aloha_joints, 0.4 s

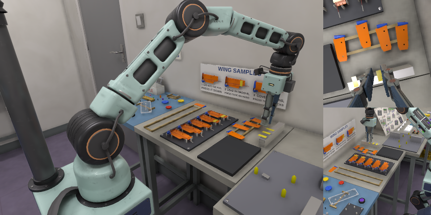R joints 6 46 -21 65 22 74 -117, 620 -153 61, 0 10 -99, 100 -1 0, 19. Torso joints 208. Base. Camera -116 -423 423, 59 71 -38, 75 -66 -7
[0.098, 0.806, -0.374, 1.141, 0.378, 1.290, -2.046, 0.14, 0.208, 0.000, 0.000, 0.000]

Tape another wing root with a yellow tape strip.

[0.104, 0.826, -0.365, 1.159, 0.382, 1.252, -2.055, 0.14, 0.208, 0.000, 0.000, 0.000]
